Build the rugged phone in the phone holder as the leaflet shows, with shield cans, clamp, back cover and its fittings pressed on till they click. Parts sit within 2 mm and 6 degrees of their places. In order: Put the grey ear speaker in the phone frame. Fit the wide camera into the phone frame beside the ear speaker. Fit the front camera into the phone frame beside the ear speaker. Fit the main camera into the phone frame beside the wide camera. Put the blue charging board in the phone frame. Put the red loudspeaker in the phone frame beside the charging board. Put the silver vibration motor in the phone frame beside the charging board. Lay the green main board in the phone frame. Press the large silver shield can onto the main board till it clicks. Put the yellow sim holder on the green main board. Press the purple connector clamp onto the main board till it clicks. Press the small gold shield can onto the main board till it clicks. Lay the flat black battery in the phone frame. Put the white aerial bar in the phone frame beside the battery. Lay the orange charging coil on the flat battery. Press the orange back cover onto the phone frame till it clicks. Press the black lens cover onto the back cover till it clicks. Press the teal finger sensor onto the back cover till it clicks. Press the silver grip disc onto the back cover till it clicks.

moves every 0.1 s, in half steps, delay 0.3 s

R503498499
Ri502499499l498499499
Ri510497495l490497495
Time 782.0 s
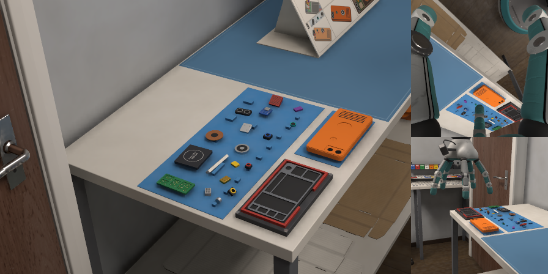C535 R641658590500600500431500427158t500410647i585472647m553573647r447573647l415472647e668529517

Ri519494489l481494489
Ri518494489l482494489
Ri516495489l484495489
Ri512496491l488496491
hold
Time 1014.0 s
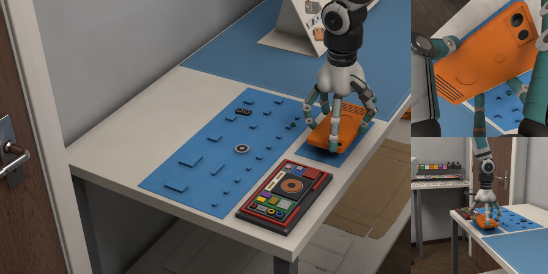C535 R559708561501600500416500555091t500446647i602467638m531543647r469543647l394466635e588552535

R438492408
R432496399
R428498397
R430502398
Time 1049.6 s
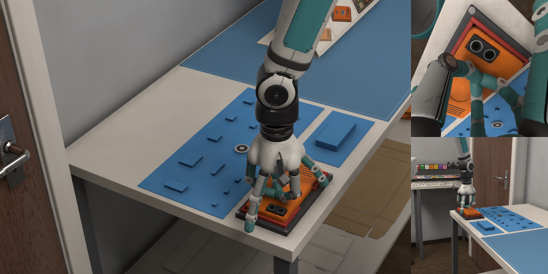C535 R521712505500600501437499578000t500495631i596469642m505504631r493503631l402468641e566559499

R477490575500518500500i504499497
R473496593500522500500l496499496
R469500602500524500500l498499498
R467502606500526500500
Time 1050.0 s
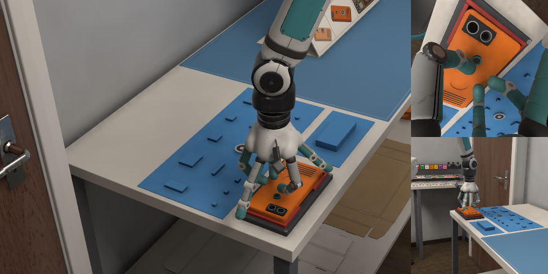C535 R520709511500600500442500582027t500477633i611464630m513517632r487517632l391465633e568557503

R470506605502526501500l497499497
R472510595502524501500l499500499
R476514581502520501500l499500499
R483520561502514501500
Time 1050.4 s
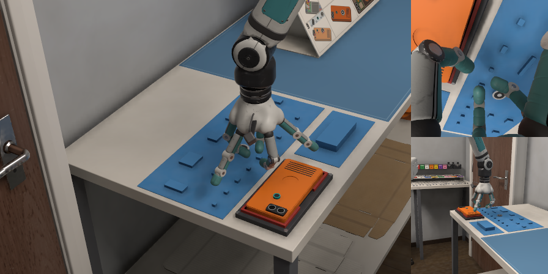C535 R513709533501600499458501591033t500475632i613464629m514520633r485519632l389464631e567562515

R490522537500510500500l498499498
R496514518
hold
hold
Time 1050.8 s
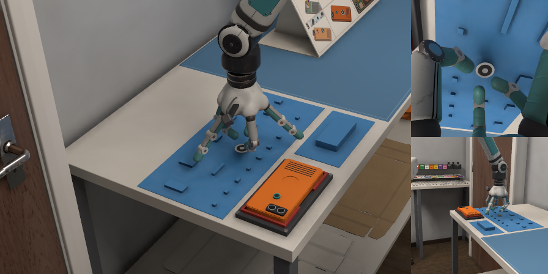C535 R507712552501600500472500596033t500475632i613464629m514520633r485519632l389464631e566571524

hold
R503508499501500503500
R502516496
R502518496
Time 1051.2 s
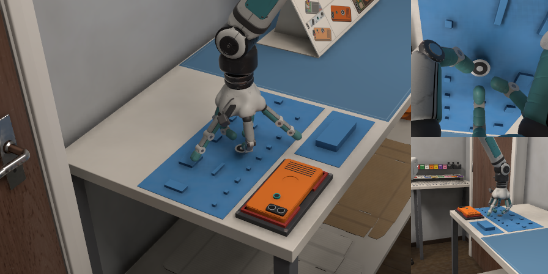C535 R506714554501600500474501597033t500475632i613464629m514520633r485519632l387463629e565573525

R500514500
R502508501
R504502500
hold
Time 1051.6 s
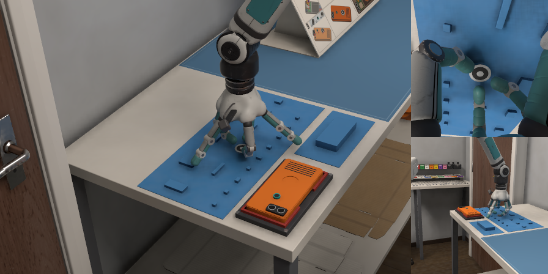C535 R506717553500600500474500597033t500475632i613464629m514520633r485519632l387463629e564575526

hold
Rt500501500m499498500r501499500
Rt500505500m497496500r503496500
Rm497496500
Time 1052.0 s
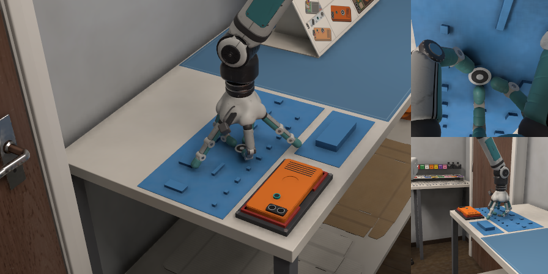C535 R506719553500600500474500597033t500475632i613464629m514520633r485519632l387463629e564576526

Rt500504500m497496500r503496500
Rt500499500m500499500r501500500
Rt500501499i497501502m499499499r501499499l502501502
Ri496501503l503501503
R503492499i495501504l503501503
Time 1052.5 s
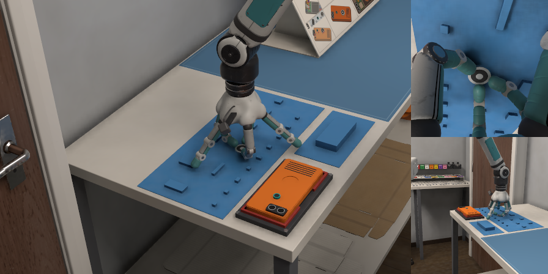C535 R506719553500600500474500597026t500479633i613464629m512517633r487517633l387463629e564576526

R503484497
R511470485500502500500l502501502
R522458471500506500500i498501502
R537460447502508501500
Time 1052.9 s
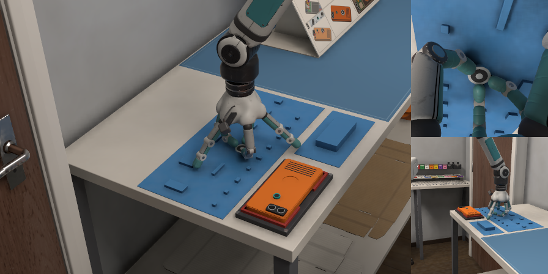C535 R506718553500600500474500597026t500478633i609465632m512517633r488517633l389464631e564576526

R549470426499512502500
R556480411499514502500
R560486407500516500500
R561494409500516500500
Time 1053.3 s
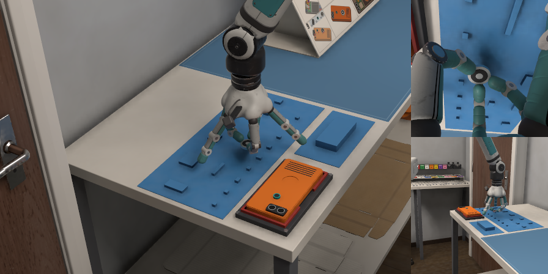C535 R511711547500600501478499598026t500478633i607465634m512517633r488517633l391465633e567567521

R554498419500514500500
R541504439498510499500
R529506460497506501500
R517506481
